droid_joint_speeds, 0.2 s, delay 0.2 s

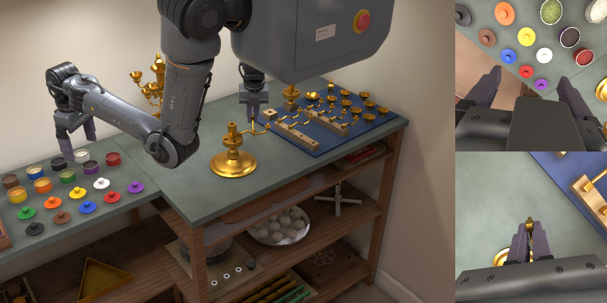R joints 59 34 -96 96 -65 -35 1, 409 -160 86, 12 -4 -99, -55 -83 -4, 11. L joints 10 3 21 97 -3 -107 16, 459 400 169, 0 0 -100, 57 -82 0, 94. Torso joints 657. Base. Camera -722 682 898, 70 -45 -56, -56 -82 -3

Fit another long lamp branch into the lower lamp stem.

[0.43, -0.56, -0.33, -0.10, -0.16, 0.43, 2.02, 1.00, 0.00, 0.00, 0.00, 0.00, 0.00, 0.00, 0.00, 0.00, -0.001, 0.000, 0.000, 0.00]
